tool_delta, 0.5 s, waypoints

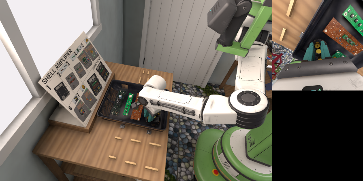R 113 724 507, 0 100 1, -57 -1 82, 23. Base. Camera 778, 5 72 69, 100 -7 0

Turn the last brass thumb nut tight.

R500499501500500388500 B500500500
